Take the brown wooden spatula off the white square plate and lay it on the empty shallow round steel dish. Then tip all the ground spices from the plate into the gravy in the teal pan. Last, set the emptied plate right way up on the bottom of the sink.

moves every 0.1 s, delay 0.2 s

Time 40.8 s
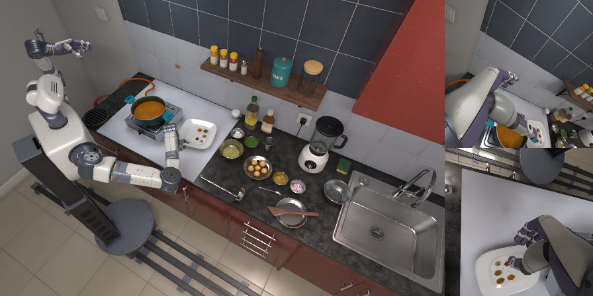C553 R445817493554566553442574467031t515524625i521570625m504570625r487571622l472572609e441761399 L321698556592538493494496400096t515512623i521394624m504394625r487393622l472396602e251752564

R502503499498480496500e502493497
R501502499498482496500
R501501499498483497500
R500502498498485497500e502493496
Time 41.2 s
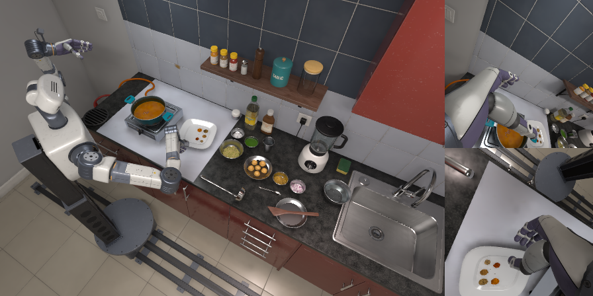C553 R445818493540565565459576450031t515524625i521570625m504570625r487571622l472572609e442758398 L321698556592538493494496400096t515512623i521394624m504394625r487393622l472396602e251752564

R501501498498487497500
R501501499499488498500
R500501499499489499500
R500501499499491499500
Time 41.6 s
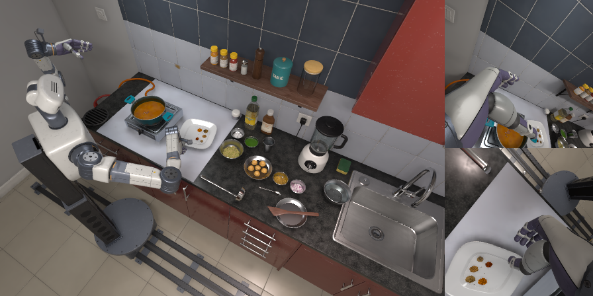C553 R445819493528565570473576441031t515524625i521570625m504570625r487571622l472572609e442756396 L321698556592538493494496400096t515512623i521394624m504394625r487393622l472396602e251752564

R500501499499493498500
R501501499500495499500
R500500499500497499500
hold
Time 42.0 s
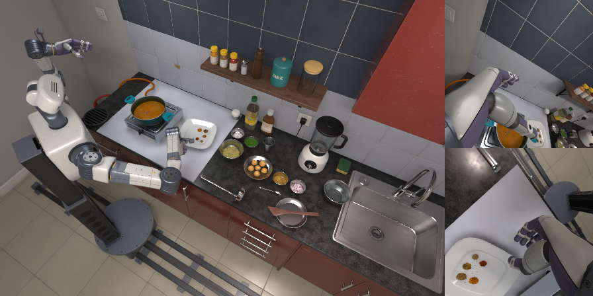C553 R445819492522565573481576437031t515524625i521570625m504570625r487571622l472572609e442755396 L321698556592538493494496400096t515512623i521394624m504394625r487393622l472396602e251752564

R500500500
hold
hold
R501508504
R502516509
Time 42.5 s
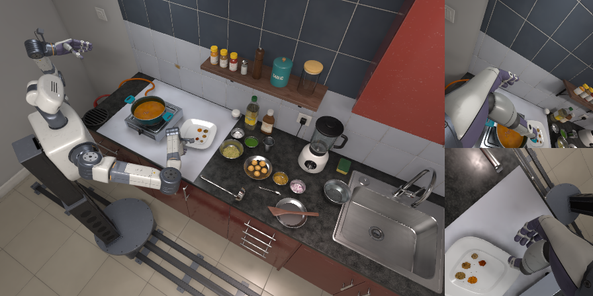C553 R445819492521565573482576437031t515524625i521570625m504570625r487571622l472572609e442755395 L321698556592538493494496400096t515512623i521394624m504394625r487393622l472396602e251752564

R503524513e498508516
R503529516
R504530517500500501500
R504531516
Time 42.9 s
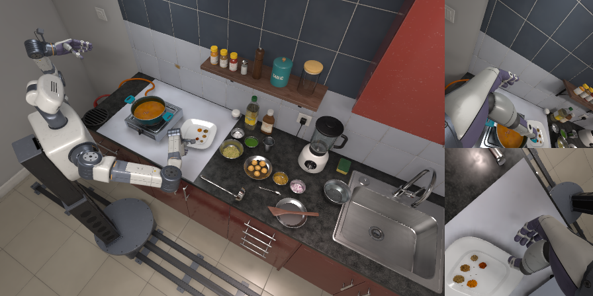C553 R446828497521565573482576437031t515524625i521570625m504570625r487571622l472572609e442759401 L321698556592538493494496400096t515512623i521394624m504394625r487393622l472396602e251752564

R504525515
R503518515
R504512516
R504509517
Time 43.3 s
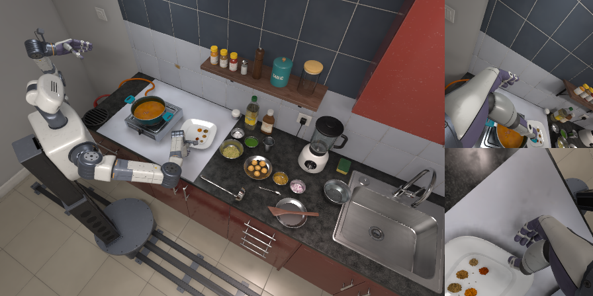C553 R448839504521566572481575437031t515524625i521570625m504570625r487571622l472572609e439764409 L321698556592538493494496400096t515512623i521394624m504394625r487393622l472396602e251752564

R504506516
R504505515
R504503514
R503503513
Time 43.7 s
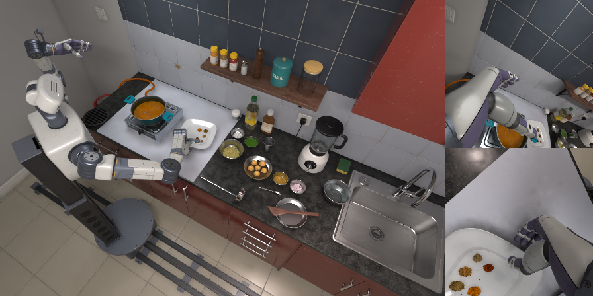C553 R450842511521566572481575437030t515524625i521570625m504567624r487571622l472572609e438766417 L321698556592538493494496400096t515512623i521394624m504394625r487393622l472396602e251752564

R503502508m499504501
R502502503m499505502
Rm500506502
Rt500506500i500496500m500503501r500494500l500495500
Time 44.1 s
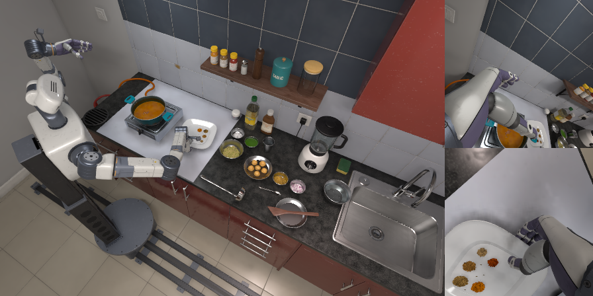C553 R451842514520566572481575437030t515523625i521570625m504567624r487571622l472572609e437767420 L321698556592538493494496400096t515512623i521394624m504394625r487393622l472396602e251752564

hold
Rt500506499i500496500m500502500r500494500l500495500
Rt500505500i500496500r500499499l500495500
Rt500504500i500496500l501494500
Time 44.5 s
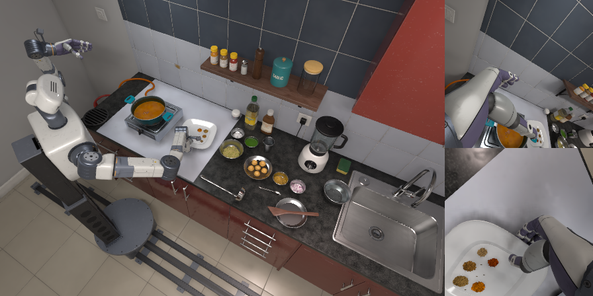C553 R451842514520566572481575437023t515529624i521566625m504567624r487566622l472568609e437767420 L321698556592538493494496400096t515512623i521394624m504394625r487393622l472396602e251752564

Ri500496500l501499500
Rt500504500i500501500
Rt500504500i500501500l500502500
Rt500504500
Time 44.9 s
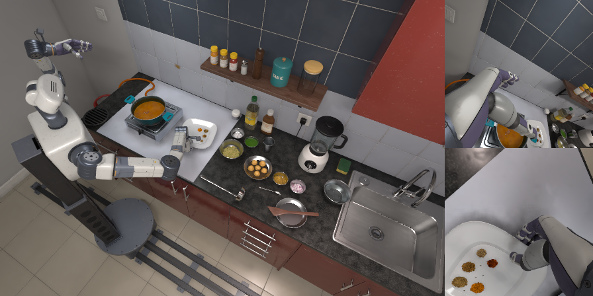C553 R451842514520566572481575437017t515533624i521564626m504566624r487566621l473565609e437767420 L321698556592538493494496400096t515512623i521394624m504394625r487393622l472396602e251752564

Rt500504500
Rt499504500
Rt499504500
Rt500504500
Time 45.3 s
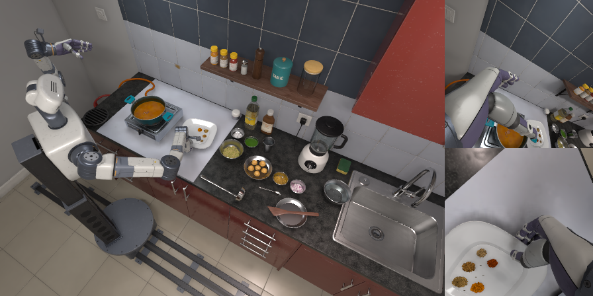C553 R451842514520566572481575437013t515538625i521565626m504566624r487567621l472566609e437767420 L321698556592538493494496400096t515512623i521394624m504394625r487393622l472396602e251752564

Rt500502499i500497499m500501501l500499500
Rt501508497i500493499m500499501
Rt502515494i500489497m500497500r500498500
Rt502518492i499488496m500497499l500498500
Rm500498499r500498499
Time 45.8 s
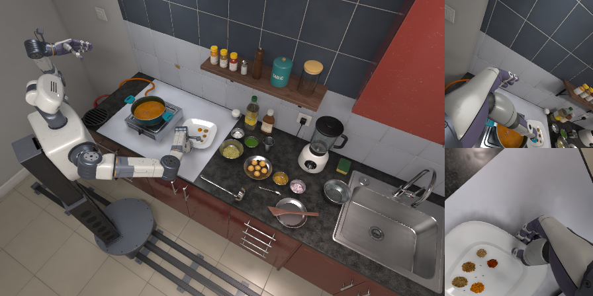C553 R451842514520566572481575437004t515545623i521563625m504565624r487566621l472565609e437767420 L321698556592538493494496400096t515512623i521394624m504394625r487393622l472396602e251752564

Ri499489496m500498499r500498499
Rl500498500
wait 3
Rm500498500l501498499
hold
R501501500
hold
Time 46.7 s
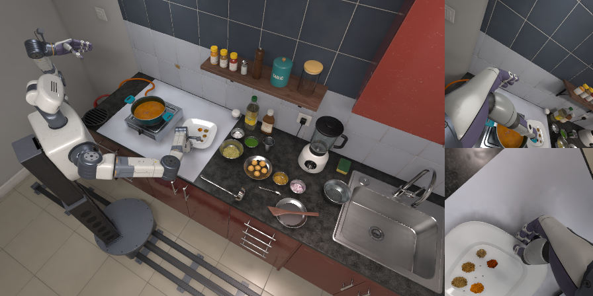C553 R451842514521566573481575437000t516549622i521562625m504563624r487564621l473562609e437767420 L321698556592538493494496400096t515512623i521394624m504394625r487393622l472396602e251752564

Rl500501500
hold
R500500499
R496499492501500499500
R493498484502500499500
R490497478503500499500
R487496474503500499500
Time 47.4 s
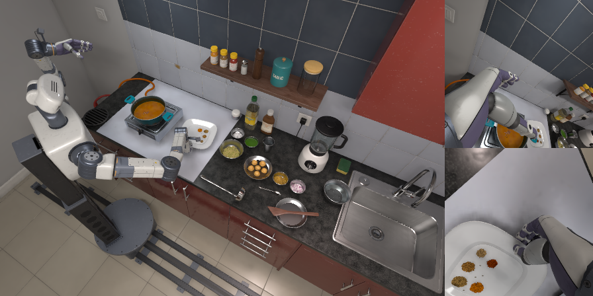C553 R450842511521565573482576438000t516549622i521562625m504563624r487564621l473563609e438767416 L321698556592538493494496400096t515512623i521394624m504394625r487393622l472396602e251752564

R483497469503500499500
R481498464504500499500
R480500461504500499500t501512495m500497499
R480500462504499499500
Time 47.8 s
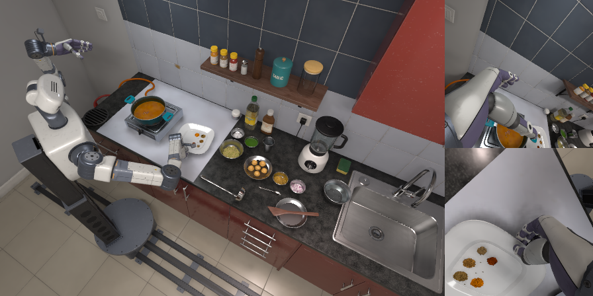C553 R443841499522561576483579442000t516549622i521562625m504563624r487564621l473563609e439766402 L321698556592538493494496400096t515512623i521394624m504394625r487393622l472396602e251752564

R479500462504499499500
R479500462504500499500
R480500463504500499500
R482500464504499499500
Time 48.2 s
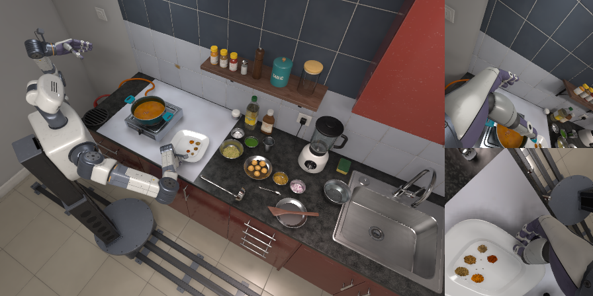C553 R434841483523556580485583446000t515549622i521562625m504563624r487564621l473563609e437766385 L321698556592538493494496400096t515512623i521394624m504394625r487393622l472396602e251752564

R482500464504499499500
R481500465504500499500
R481501465504500499500
R481501465504499499500
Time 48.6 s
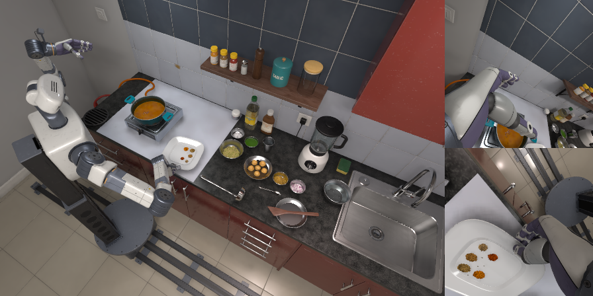C553 R426841468524550583486586451000t515548622i521562625m504563624r487563621l473563609e433764369 L321698556592538493494496400096t515512623i521394624m504394625r487393622l472396602e251752564

R482500466503499499500
R483500468503500499500
R486500474503500499500
R490500481t501510496i500491498
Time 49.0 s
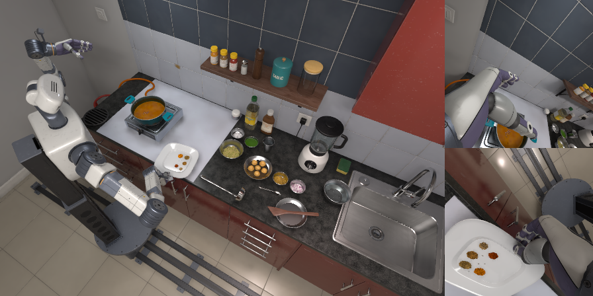C553 R418841454524546586488589456000t515548622i521562625m504562624r487563621l473563609e427760357 L321698556592538493494496400096t515512623i521394624m504394625r487393622l472396602e251752564

R495500491t500503499i500497500m500499500
Rt500499500i500501500m500501500r500501500l500501500
R500500500t500497500i500503500m500503500r500504500l500504500
Rt500495500i500505500m500505500r500506500l500506500
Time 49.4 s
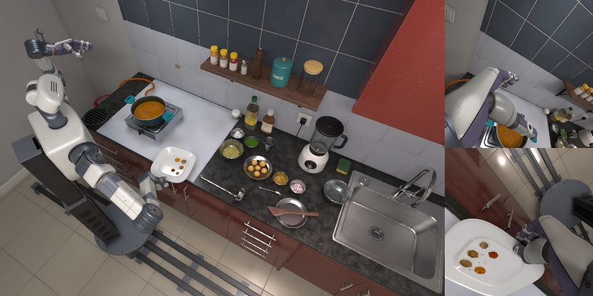C553 R415841449524544586488590457001t515547623i521563626m504563625r487563620l473563609e425758353 L321698556592538493494496400096t515512623i521394624m504394625r487393622l472396602e251752564

Rt500477501i500515499m500512500r500512501l500512500
Rt500477502i500515499m501515500r500509501l500509500
Rt500481501i500509499m500510500r500503501
Ri500498500m500500501
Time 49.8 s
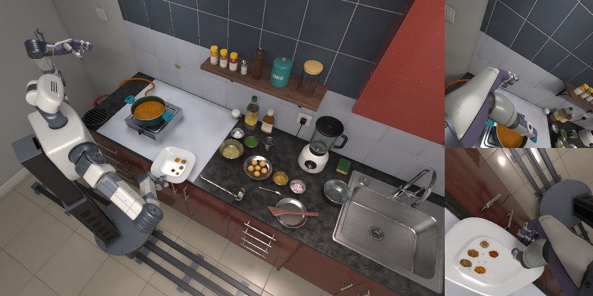C553 R415841449524544586489590457031t515530624i521577625m504575625r487574621l473574609e425758353 L321698556592538493494496400096t515512623i521394624m504394625r487393622l472396602e251752564

Ri500493500m500494500
Rm500494500
hold
Rt500499500
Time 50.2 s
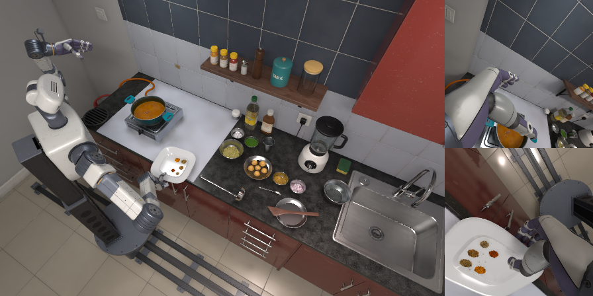C553 R415841449524544586489590457037t515522624i521574625m504574625r487573622l473575609e425758353 L321698556592538493494496400096t515512623i521394624m504394625r487393622l472396602e251752564

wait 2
R500501500503502499500
R500502501505504498500
R500504502508507496500
R500505503511509495500
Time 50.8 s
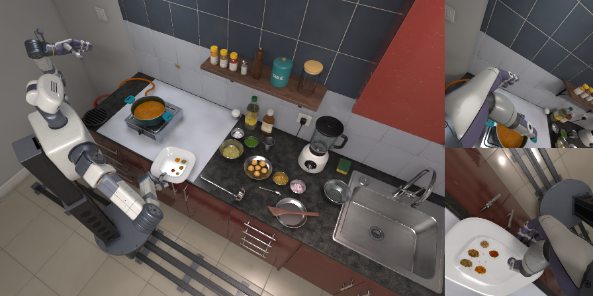C553 R416841449526542587489591460037t515521624i521573625m504573625r487573622l473575609e424759352 L321698556592538493494496400096t515512623i521394624m504394625r487393622l472396602e251752564

R499506503512511494500
R499506504513512494500
R499506506514512494500
R500506507514512494500e491525506
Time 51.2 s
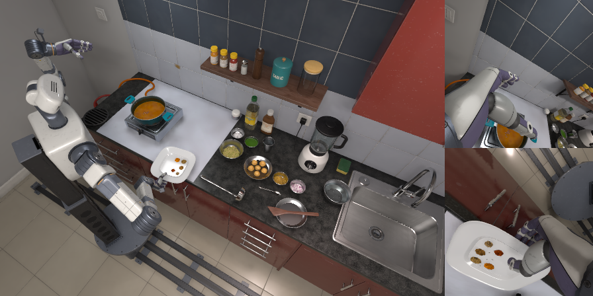C553 R416843450541526587491596475037t515521624i521573625m504573625r487573622l473575609e421766352 L321698556592538493494496400096t515512623i521394624m504394625r487393622l472396602e251752564

R501506509512510494500
R502506510511509495500
R502504509508507496500
R501503506506505497500
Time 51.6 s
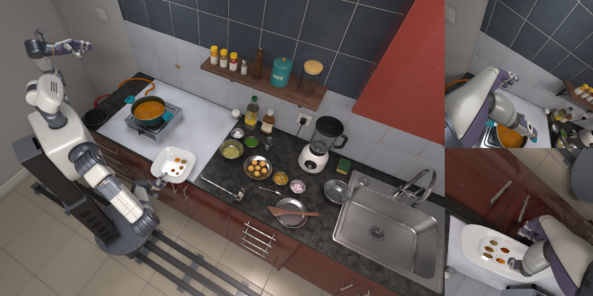C553 R417845454556506583498600494037t515521624i521573625m504573625r487573622l473575609e417777355 L321698556592538493494496400096t515512623i521394624m504394625r487393622l472396602e251752564

R500502503503503499500
hold
hold
Rt500504500i500496500m500496500r500495500l500494500
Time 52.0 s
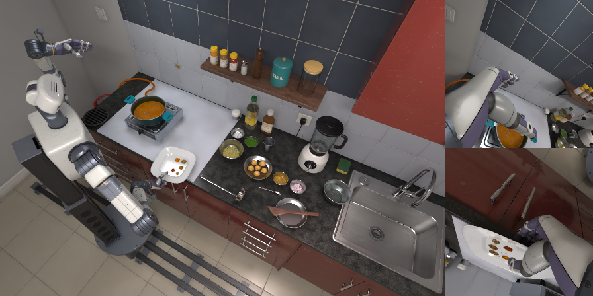C553 R417845456561498579501600502037t515521624i521573625m504573625r487573622l473575609e415781357 L321698556592538493494496400096t515512623i521394624m504394625r487393622l472396602e251752564

hold
Rm500496500r500495500l500495500
Rt500503500i500497500m500496500r500494500l500495500
Rt500503500i500497500m500496500l500495500
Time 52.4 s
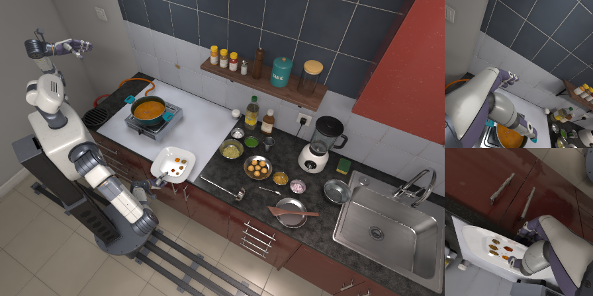C553 R417845456561498579501600502030t515524624i521569625m504569625r487568622l473570609e415780357 L321698556592538493494496400096t515512623i521394624m504394625r487393622l472396602e251752564

Ri500497500m500496500r500499500l500495500
Rt500503500i500497500m500501500l500495500
Rt500503500i500497500m500501500l500495500
Rt500503501i500497501l500495500
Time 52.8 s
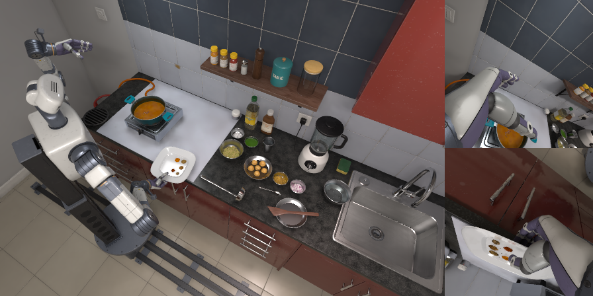C553 R417846456561498579501600502024t515527624i521566625m504567625r487567622l472564609e415780357 L321698556592538493494496400096t515512623i521394624m504394625r487393622l472396602e251752564

Rt499503500i500497500l500499500
Rt499504500i500501500l500501500
Rt500505500
hold
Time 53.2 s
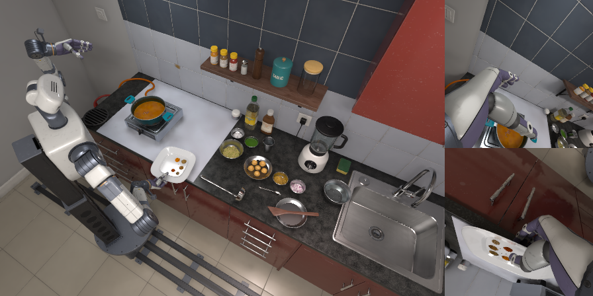C553 R417846456561498579501600502020t515531624i521564625m504567625r487567622l472562609e415780357 L321698556592538493494496400096t515512623i521394624m504394625r487393622l472396602e251752564

Rt500504500
Rt500505500
hold
Rt500504500
